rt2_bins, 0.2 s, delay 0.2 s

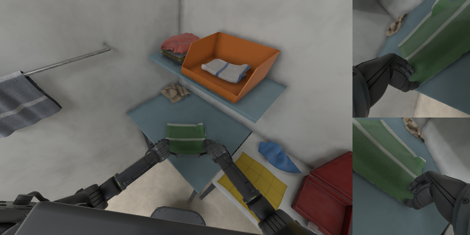R 481 -118 796, 0 0 -100, 100 10 0, 22, tips 12 22 104, 18 57 105, 4 57 105, -11 57 102, -23 59 92. L 456 106 796, 0 1 -100, -99 -10 0, 22, tips 12 -22 105, 18 -57 105, 4 -57 105, -11 -57 102, -23 -59 92. Base. Head 7 50. Camera 128 9 1503, 63 8 -77, 12 -99 0

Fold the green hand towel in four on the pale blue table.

0 128 128 128 128 128 128 253 129 137 125 128 124 127 128 125 127 128 128 128 128 128 128 128 128 127 128 128 128 255 129 118 124 128 133 126 128 132 126 128 128 128 128 129 128 128 128 128 128 128
